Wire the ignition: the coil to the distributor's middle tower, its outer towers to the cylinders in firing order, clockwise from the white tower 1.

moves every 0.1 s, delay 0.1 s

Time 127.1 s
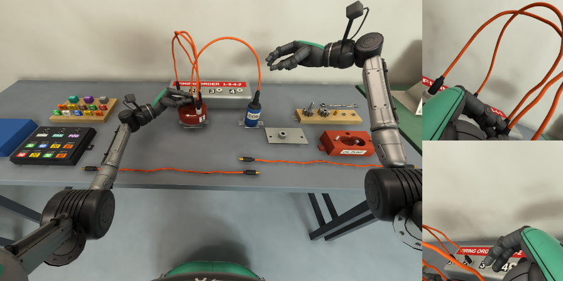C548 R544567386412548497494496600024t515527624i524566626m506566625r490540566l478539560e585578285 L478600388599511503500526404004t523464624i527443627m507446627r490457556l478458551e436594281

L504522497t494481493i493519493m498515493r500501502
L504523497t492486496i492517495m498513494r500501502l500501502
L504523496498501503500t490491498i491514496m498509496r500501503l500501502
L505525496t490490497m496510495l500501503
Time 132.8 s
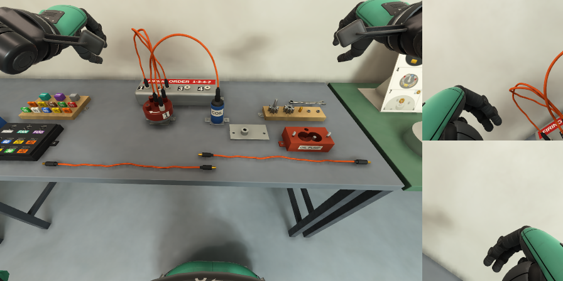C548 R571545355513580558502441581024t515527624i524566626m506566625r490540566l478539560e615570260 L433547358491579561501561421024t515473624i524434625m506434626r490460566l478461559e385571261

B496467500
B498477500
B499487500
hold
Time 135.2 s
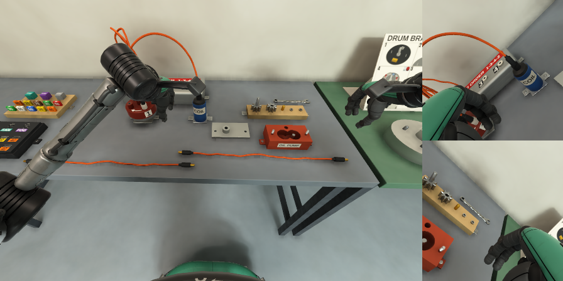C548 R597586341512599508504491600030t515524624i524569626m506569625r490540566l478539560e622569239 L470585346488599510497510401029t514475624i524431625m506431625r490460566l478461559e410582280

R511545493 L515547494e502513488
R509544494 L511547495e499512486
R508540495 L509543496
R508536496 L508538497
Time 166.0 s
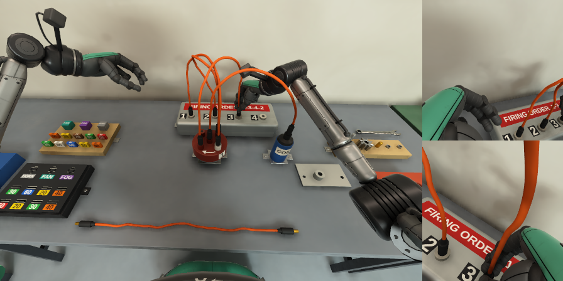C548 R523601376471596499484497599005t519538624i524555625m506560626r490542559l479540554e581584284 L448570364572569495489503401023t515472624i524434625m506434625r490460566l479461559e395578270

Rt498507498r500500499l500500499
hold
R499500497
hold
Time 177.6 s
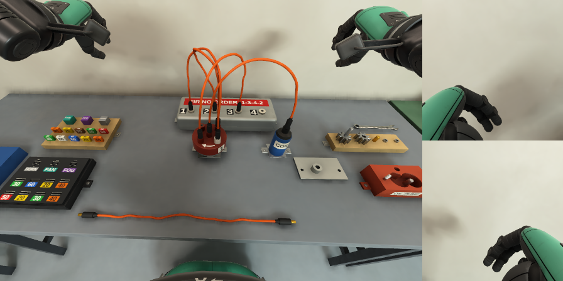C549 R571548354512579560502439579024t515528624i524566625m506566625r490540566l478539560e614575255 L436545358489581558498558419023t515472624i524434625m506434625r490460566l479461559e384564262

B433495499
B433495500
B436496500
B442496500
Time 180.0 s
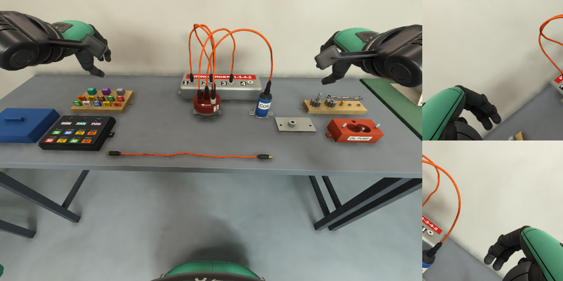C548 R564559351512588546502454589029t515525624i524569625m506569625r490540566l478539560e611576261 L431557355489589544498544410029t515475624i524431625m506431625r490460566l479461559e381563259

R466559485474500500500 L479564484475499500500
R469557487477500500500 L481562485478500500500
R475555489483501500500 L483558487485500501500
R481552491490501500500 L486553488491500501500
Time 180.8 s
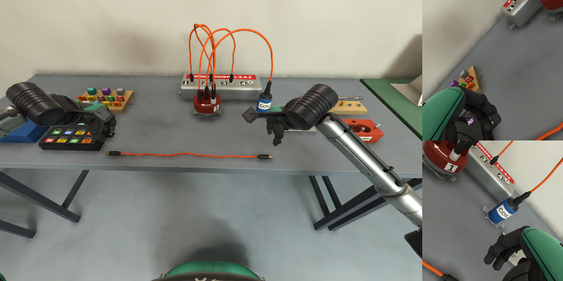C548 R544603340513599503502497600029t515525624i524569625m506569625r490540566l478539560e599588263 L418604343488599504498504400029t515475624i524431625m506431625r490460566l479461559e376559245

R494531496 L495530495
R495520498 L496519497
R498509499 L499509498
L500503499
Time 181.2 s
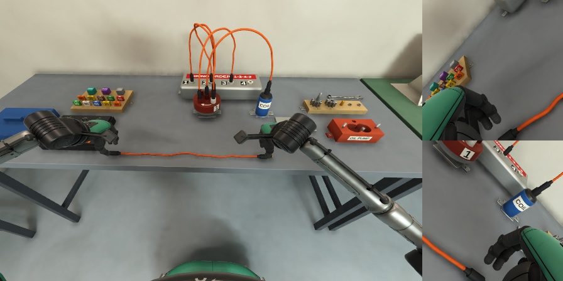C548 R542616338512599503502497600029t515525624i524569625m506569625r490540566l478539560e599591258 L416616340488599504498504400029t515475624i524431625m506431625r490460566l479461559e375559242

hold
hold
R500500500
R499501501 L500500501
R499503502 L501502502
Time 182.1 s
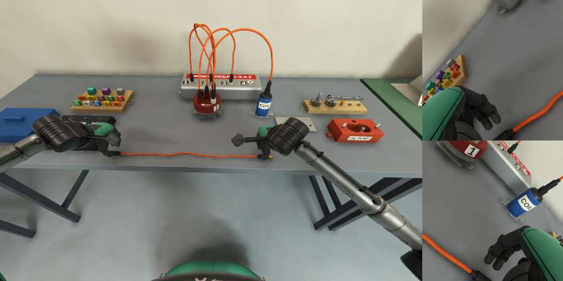C548 R541620340512599503502497600029t515525624i524569625m506569625r490540566l478539560e598592258 L417620342488599504498504400029t515475624i524431625m506431625r490460566l479461559e377563243

R498514504 L501513503
R499512501 L501511501500500500500
R500509500 L500509500
R501507500 L500506500
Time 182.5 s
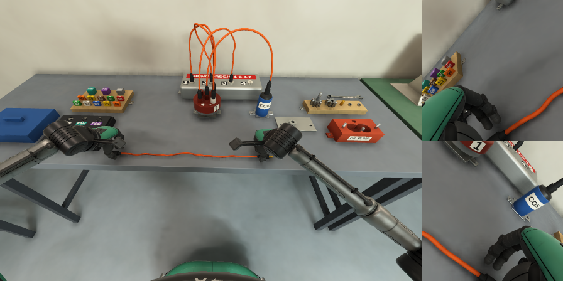C548 R540626341512599503501497600029t515525624i524569625m506569625r490540566l478539560e596593258 L417625343488599503499503400029t515475624i524431625m506431625r490460566l479461559e379568244

R501504500 L500503500
L500501500
hold
hold
Rt500505500i500496500m500495500e503497500 L499501501t501495500i500504500m500504500
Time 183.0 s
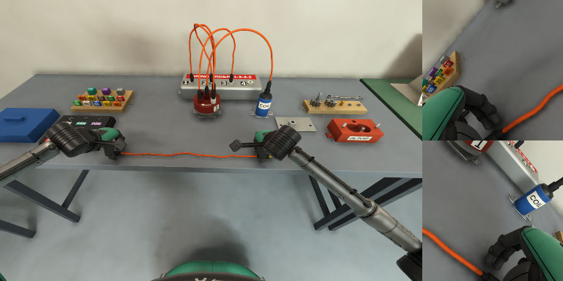C548 R540627342512599503501497600029t515525624i524569625m506569625r490540566l478539560e596593258 L417626343488599503499503400029t514475624i524431625m506431625r490460566l479461559e379569244

L498501502
Ri500496500m500495500 Lt500495500i500504500m500504500
Rt500505500i500496500m500495500 Lt500496500i500504500m500504500
Ri500496500m500495500 Lt500496500i500504500m500504500
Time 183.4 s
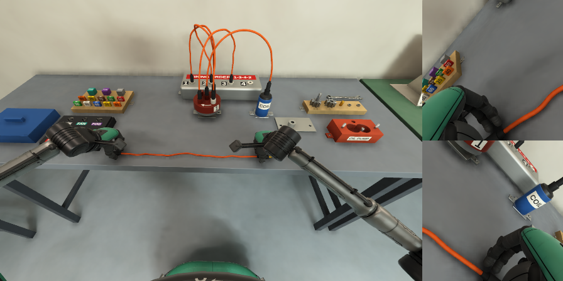C548 R540627342512599503501497600021t514528624i524564625m506563625r490540566l478539560e597593258 L417626344488599503499503400021t515471624i524435625m506436625r490460566l479461559e379569245

Rt501505500i500496500m500495500 Lt500496500i500504500m500504500
R501502501t501506500i500496500m500495500 Lt500495500i500504500m500504500
Rt501506500i500496500m500495500 L500502501t500495500i500504500m500504500
R501503501t501502499i500495500m500501500 Lt500499500i500505500m500499500
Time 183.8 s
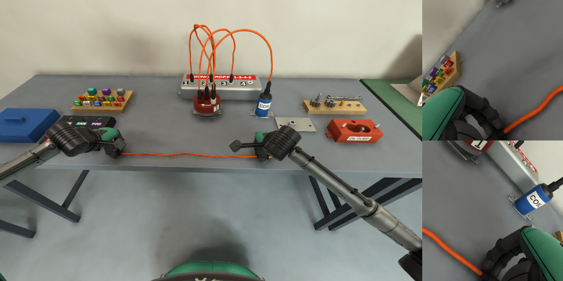C548 R540627342512599503501497600013t515530625i524559625m506558626r490540566l478539560e597593258 L417626344488599503499503400013t515469625i524441625m506440625r490460566l479461559e379569245

Ri500495500 Li500505500m500499500
Ri500495500 Li500505500
Rt500503500i499499500m500499500 Lt501491498i499502499m500503499
Rt501512497i498496498m500494498r500500499l500500499 Lt502481494i498505497m499508497r500499498l500500498
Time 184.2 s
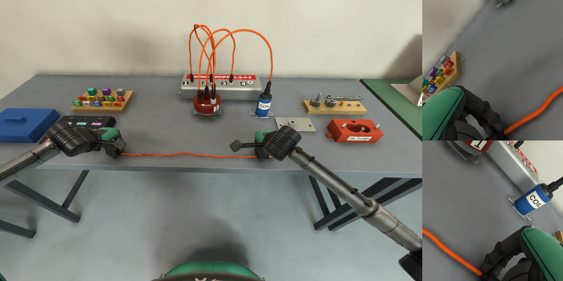C548 R540627342512599503501496600012t515530624i524554626m506559626r490540566l478539560e597593258 L417626344488599504499503400012t514469625i524445626m506440625r490460566l479461559e379569245

Rt502522493i498493496m499490495r500500497l501500497 Lt504472490i497509495m499511495r500500497
Rt503528489i498489495m499488494 Lt504473489i497512495m499512495r500500497l500500497
Ri498488495m499488494r500500497l501501497 Li498512495r500500497
R500499501r500500497 L500499501r500500497l501500498
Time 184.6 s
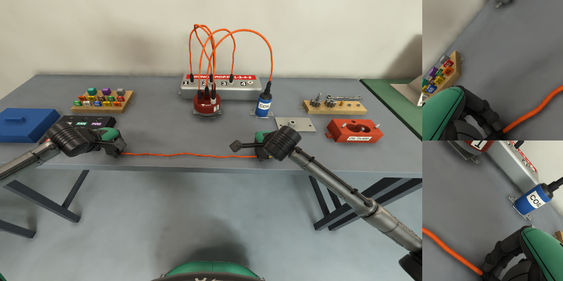C548 R540627342512599503501497600008t514533624i524554625m506558625r491540563l479539557e597593258 L417626344488599503499503400008t514465624i523444625m506441625r490460563l479460557e379569245

R499496500l500500498 L501495501r500500497l501499498
R498487501501500501500r500500497l500500498 L504487501500500499500r500500497l500499498
R498477501501500503500 L507477501500500497500
R499464501501501506500t502519494i497491497m500491496r499501497l500501498 L512466501501499494500r500499497l500500498
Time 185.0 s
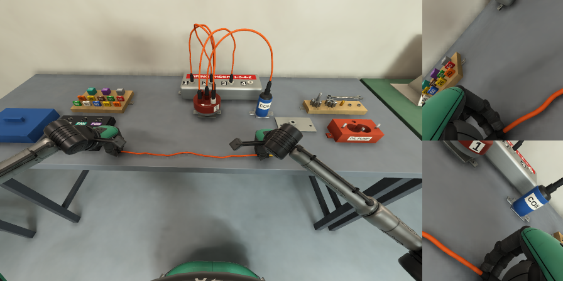C548 R540624342511599504501496600008t514533624i525554625m505558625r491540559l479540554e597592258 L418623344489599503499503400008t514465624i524444625m506440625r491460559l479460554e379568244

R500456501501501509500i497492497l500501498 L515458502501499491500
R501449502502502512500l500501498 L519453503501498489500l500499498
R502447503502502514500i498491497r500501499l500501498 L521450503501498487500r499499499
R503447504502502515500 L522450503501498485500
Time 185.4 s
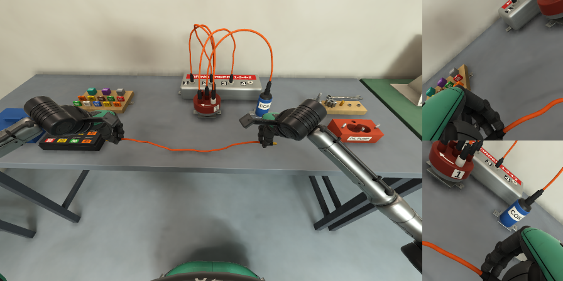C548 R539606343498600506504495600009t514533624i523555625m506558625r490541557l478541552e598590261 L424606345501600505502505400008t514465624i524444625m506440625r491459557l479459552e378565246

R504450503502502516500e503492508 L521451503501498484500
R505453503502502517500m500490496r500502499 L519454503501498483500r500498499
R507457503502503518500 L517457503501498482500
R507460503502503519500 L515459503501497481500
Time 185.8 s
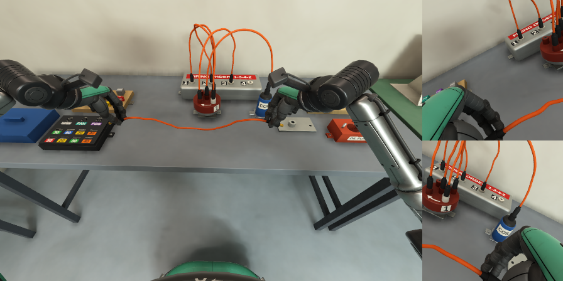C548 R540586344476597508509494599009t514533624i524555626m506558625r490543556l478542551e599588263 L433587346523597507506506400008t515465624i524444625m506440625r490457556l478458551e378564249

R507461502503503519500 L515460504501497481500
R508462502503503519500 L515461503501497481500
R508462502503503519500 L515461503502498480500
R508463503502503519500 L515461503502498480500
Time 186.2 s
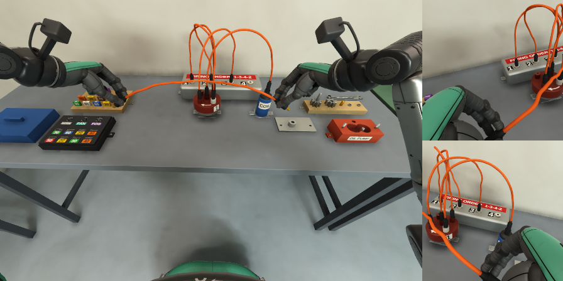C548 R542570346452587513515494599009t514533624i524555626m507558626r490543556l478542551e599588264 L440571348547588510511505401008t515465624i524444625m506441625r490457556l478458551e380566252

R507463502502503519500 L515461503502497480500
R507463503503503519500 L515461503501497480500
R507462503503503519500 L515462503501497480500
R508463503503503518500 L515462503502497481500
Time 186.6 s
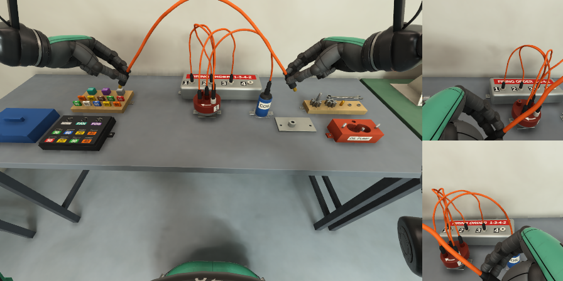C548 R545554347431570518520495598009t514533624i524555626m507558626r490543556l478542551e596589266 L447554349569571514516503401008t515465624i524444625m506441625r490457556l478458551e382569256

R507463502502503518500 L515463503502497481500
R506466502502502518500 L515465502502498482500
R505470502502502516500 L513469502501498484500
R504478502502502512500 L510477502501499488500
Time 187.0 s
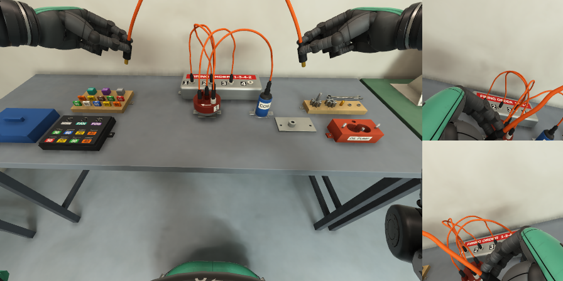C548 R547539348417551522525499597009t514533624i524555626m507558626r490543556l478542551e592588270 L454539350584551518521501402008t515465624i524444625m506441625r490457556l478458551e386571261

R503485501501502507500 L507485501501499492500
R501493500501501504500 L503493500
L501497500500500498500
L500499500
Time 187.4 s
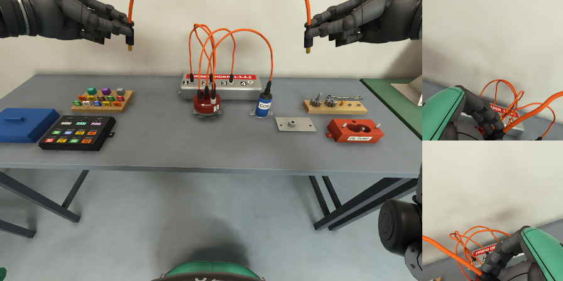C548 R547533349413542524527500596009t514533624i524555626m507558626r490543556l478542551e591588272 L456533351588543520522500402008t515465624i524444625m506441625r490457556l478458551e388572264

R500499500
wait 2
B501500500
B505500500
B511500500
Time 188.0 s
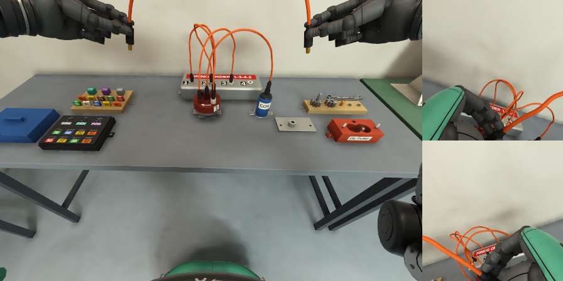C548 R547533349413542524527500596009t514533624i524555626m507558626r490543556l478542551e590588272 L456533351589542519522500402008t515465624i524444625m506441625r490457556l478458551e388573264

B518499500
B524499500
B530499500
B535499500
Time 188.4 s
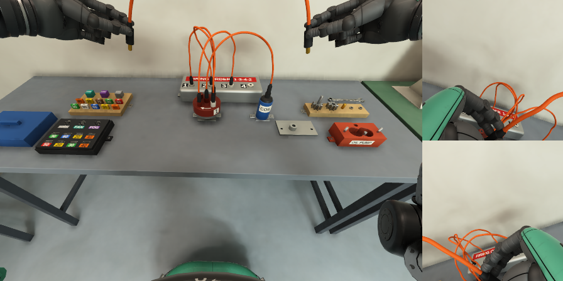C548 R547533349413542525527499596009t514533624i524555626m507558626r490543556l478542551e591588273 L456533351589542520522500402008t515465624i524444625m506441625r490457556l478458551e388573264

B538498500
B541498500
B543498499
B545498499
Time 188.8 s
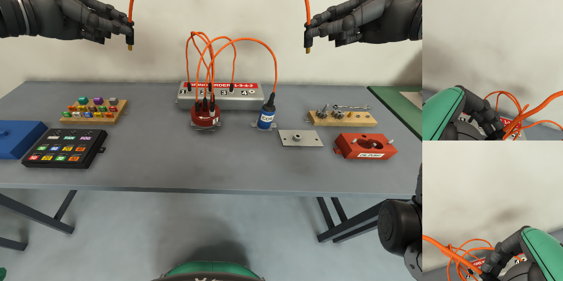C548 R547533349413542524527500596009t514533624i524555626m507558626r490543556l478542551e591588272 L456533351589542520522500402008t515465624i524444625m506441625r490457556l478458551e388573264

B544498500
B543499500
B541499500
B538499499
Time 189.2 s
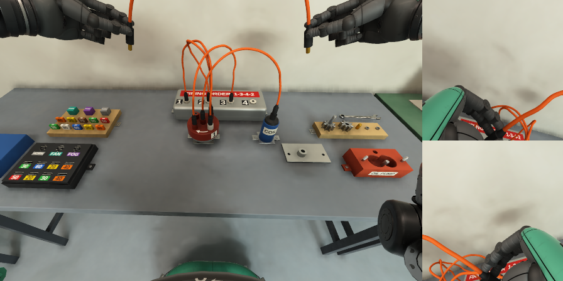C548 R547533349413542524527500596009t514533624i524555626m507558626r490543556l478542551e590588271 L456533351589542519522499402008t515465624i524444625m506441625r490457556l478458551e388573263

B534498500
B530499500
B524499500
B518499500
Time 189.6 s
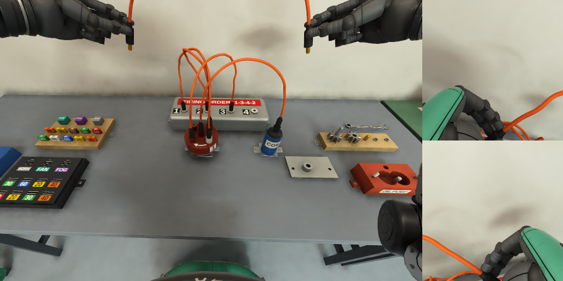C548 R547533349413542524527500596009t514533624i524555626m507558626r490543556l478542551e590588272 L456533351589542519522499402008t515465624i524444625m506441625r490457556l478458551e388572263

B511499500
hold
hold
hold
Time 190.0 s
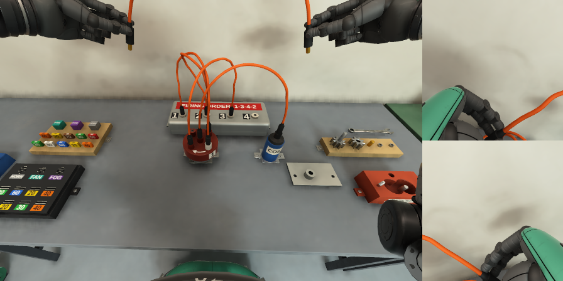C548 R547533349413542524527500596009t514533624i524555626m507558626r490543556l478542551e590588271 L456533351589542519522499402008t515465624i524444625m506441625r490457556l478458551e388572263

hold
hold
hold
hold
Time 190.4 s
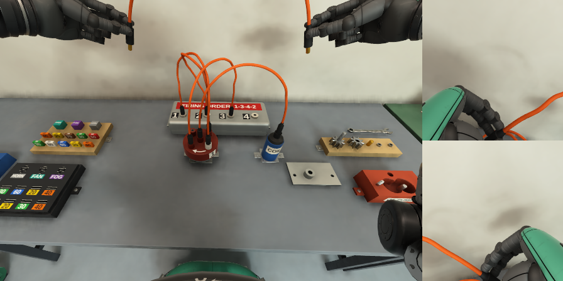C548 R547533349413542524527500596009t514533624i524555626m507558626r490543556l478542551e590588272 L456533351589542520522500402008t515465624i524444625m506441625r490457556l478458551e388573264

hold
hold
hold
hold
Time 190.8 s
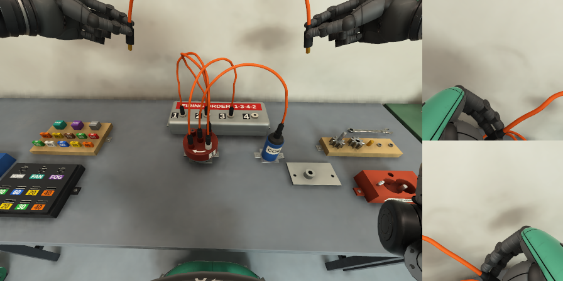C548 R547533349413542524527500596009t514533624i524555626m507558626r490543556l478542551e590588272 L456533351589542519522500402008t515465624i524444625m506441625r490457556l478458551e388573264

hold
hold
hold
R500502502500498500500 L503506500500501499500
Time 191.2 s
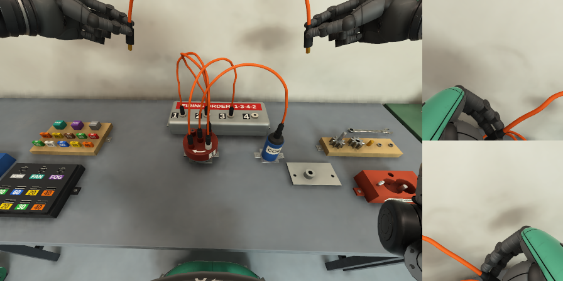C548 R547533349413542524527500596009t514533624i524555626m507558626r490543556l478542551e590588272 L456533351589542519522500402008t515465624i524444625m506441625r490457556l478458551e388573264

R500506506500496500500 L506514500500502497500
R500513512500493500500 L512527500501504494500
R501518517500491499500 L517538501501506492500
R501522522500488499500 L522548501501508490500
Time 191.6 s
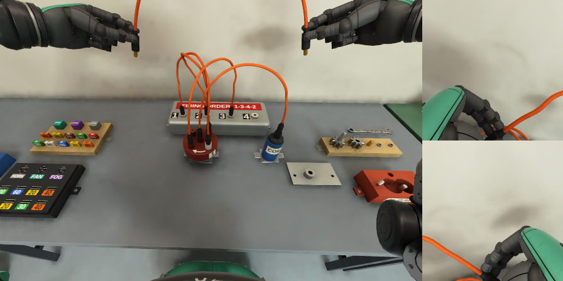C548 R547536351412542520522500598009t514533624i524555626m507558626r490543556l478542551e590588272 L459538351591539517519499402008t515465624i524444625m506441625r490457556l478458551e390577262

R501524524500487499500t503521493i498490496m499489495 L523552501501509489500
R500526524500486499500 L524554501501509489500
R500525524500487499500t503524491i497488495m499488494 L524554501501508490500
R500525524500487499500t503526490i497487495m499487494 L522551500501507491500
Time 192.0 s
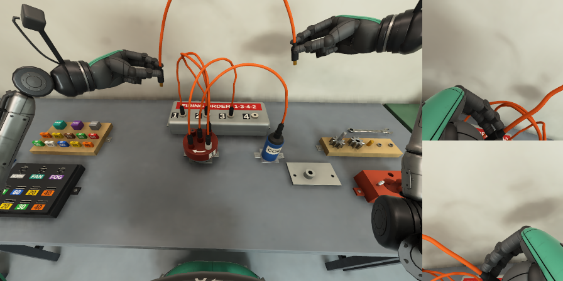C548 R547545360410544504504500600009t515533624i524554626m507558626r490543556l478542551e588587275 L468558351597524506507499400008t515465624i524444625m506441625r490457556l478458551e398590255

R500525524501487498500t503527489i497487494m499486493 L520548500500505493500
R500525524501486498500 L517543500500503496500
R500525524500487499500 L514540500
R499523523500488499500 L511535499
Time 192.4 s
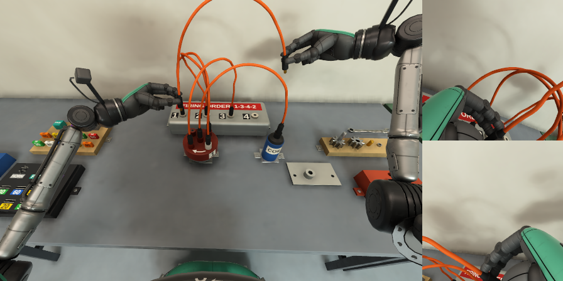C548 R547556369412546487485499599008t514533624i524554625m507558626r490543556l478542551e586582281 L476577351599514499499499400008t515465624i524444625m506441625r490457556l478458551e407599250

R499521521500489499500 L510531499500500500500
R500515515500492499500 L507522499
R500510509500495499500 L505514500
R500505504 L502506500
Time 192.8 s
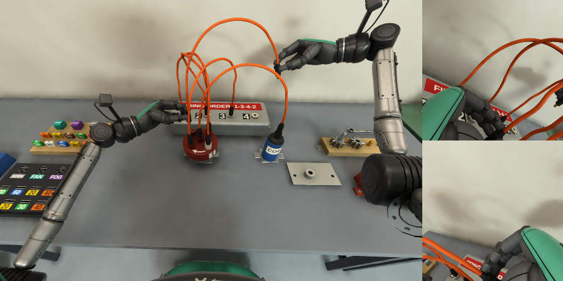C548 R547564376416546472469500595008t514533624i524554625m507558626r490543556l478542551e583573289 L481589351599514499499500400008t515465624i524444625m506441625r490457556l478458551e412603247

hold
hold
hold
hold
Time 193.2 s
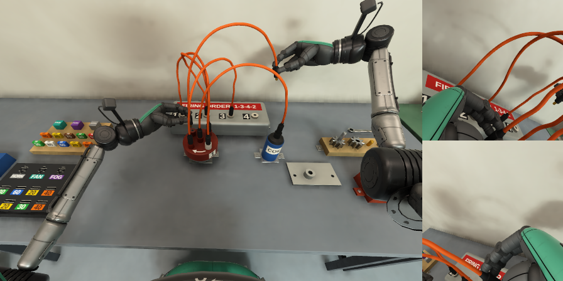C548 R547566377417547471467500595008t514533624i524554625m507558626r490543556l478542551e582572291 L481591351599514499499500400008t515465624i524444625m506441625r490457556l478458551e413603247

hold
L500499499
hold
hold
L500499500
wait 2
L500500500
L501502500
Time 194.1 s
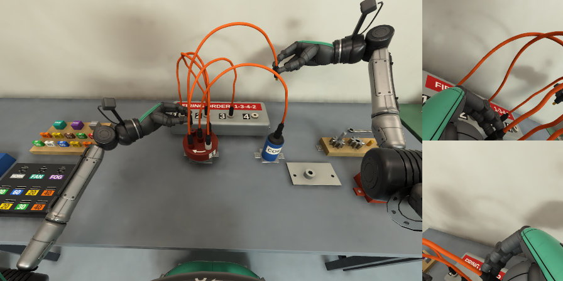C548 R547566377417547471468500595008t514533624i524554625m507558626r490543556l478542551e582572290 L481591351599514499499500400008t515465624i524444625m506441625r490457556l478458551e413603247

L501504500501500499500
L502505500
L502504500
L502504500
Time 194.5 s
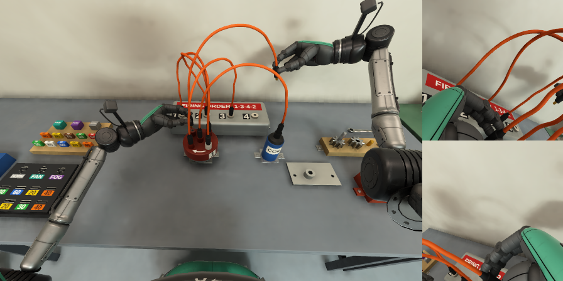C548 R547566377417547471468500595008t514533624i524554625m507558626r490543556l478542551e582572290 L482592351599513499499501400008t515465624i524444625m506441625r490457556l478458551e414604246

L501504499
L500505499500500499500
L500506500
L500506500
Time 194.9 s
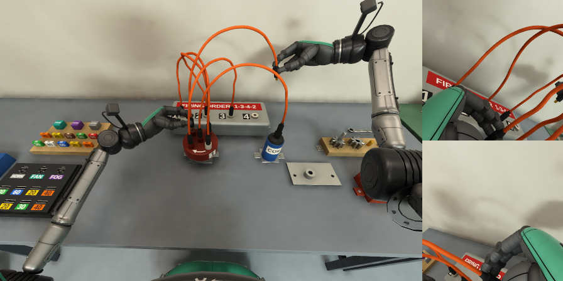C548 R547566377417547471468500595008t514533624i524554625m507558626r490543556l478542551e582572290 L482594351599512499499501400008t515465624i524444625m506441625r490457556l478458551e415604246

L500505500
L500506500
L500506500
L500507499
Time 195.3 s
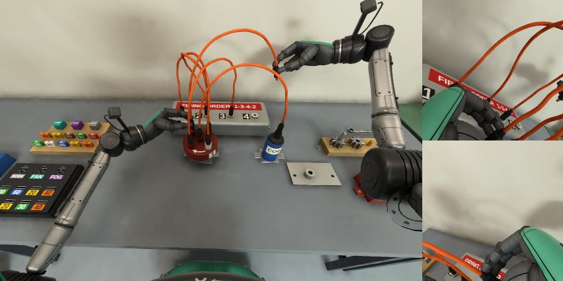C548 R547566377417547471468500595008t514533624i524554625m507558626r490543556l478542551e582572291 L482596351599512499499501400008t515465624i524443625m506441625r490457556l478458551e416605246

L500508499
L500508500
L500509500
L500510500
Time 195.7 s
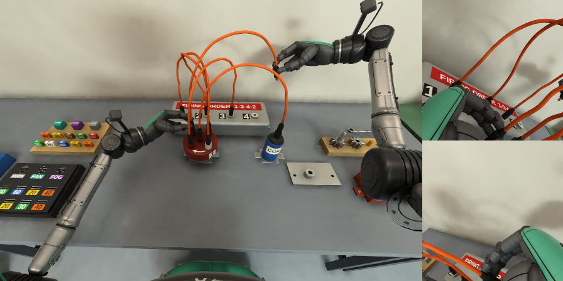C548 R547566378417547471468500595008t514533624i524554625m507558626r490543556l478542551e582572291 L482598351599512499499501400008t516465624i524443625m506440625r490457556l478458551e417605245

L500499500
hold
hold
hold
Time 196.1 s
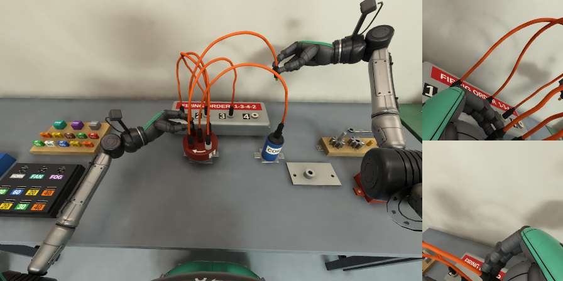C548 R547566377417547471468500595008t514533624i524554625m507558626r490543556l478542551e582572290 L482598351599512499499501400008t516465624i524443625m506440625r490457556l478458551e417605245

L500499499
hold
L500499499501500500500t504465482i496519492m500518490
L501499499502500501500t505460478i495522490m499521489
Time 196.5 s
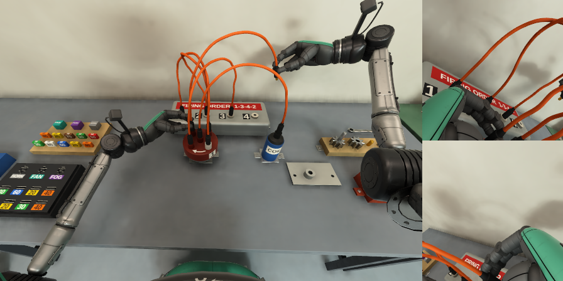C548 R547566377417547471468500595008t514533624i524554625m507558626r490543556l478542551e582572290 L482598351599512499499501400008t515464624i525443625m506440625r490457556l478458551e417605245

L501499499503500501500t505459477
L501498499504500501500t505457476i493521490m494521489
L500501499i495522490
L500503499502500500500
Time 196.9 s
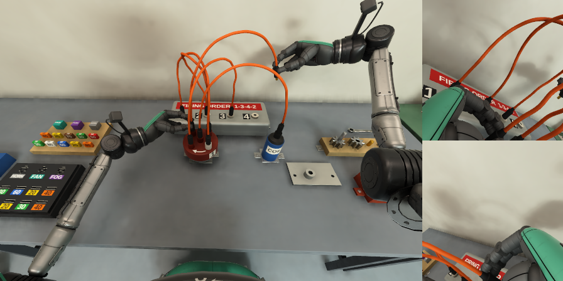C548 R547566377417547471468500595008t514533624i524554625m507558626r490543556l478542551e582572290 L482598351599514500499505400007t516464624i524444625m508441625r490457556l478458551e417605245

L500505499502500500500
L501507498503501500500i495524489m497522488
L501509498503501501500
L501511498503500501500
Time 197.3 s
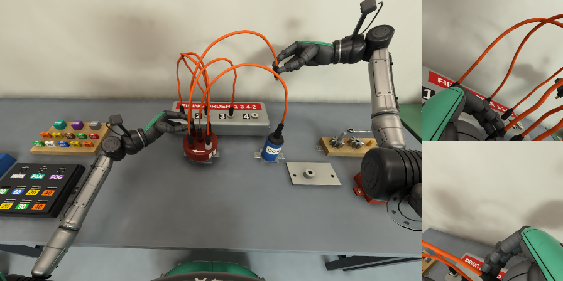C548 R547566378417547471468500595008t514533624i524554625m507558626r490543556l478542551e582572291 L482598351599513500499509400007t517463624i525442626m506440626r490457556l478458551e419606244

L501513498502500501500
L501513498502500501500
L501514498502501501500
L501515497503501501500
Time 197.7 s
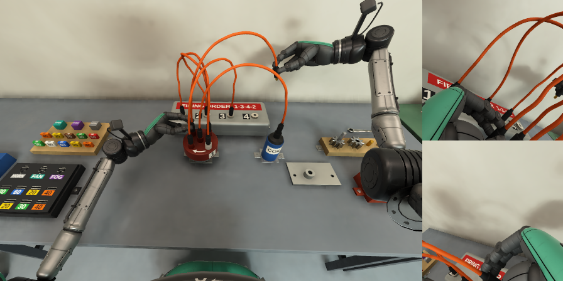C548 R547566378417547471468500595008t514533624i524554625m507558626r490543556l478542551e582572291 L482600351599513501500514401006t519462624i526441627m506440626r490457556l478458551e421607244

L501517497t503459476i492527487m499524487
L502518497501500502500
L502520497
L502521497
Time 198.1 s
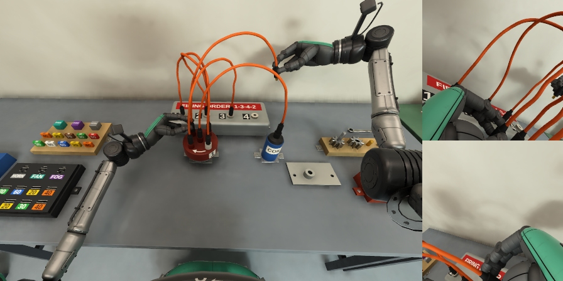C548 R547566378417547471468500595008t514533624i524554625m507558626r490543556l478542551e582572291 L482601351599512503500519402006t522460624i527439627m507440626r490457556l478458551e423608243

L502522497
L502524498
L500501502500500500500
hold
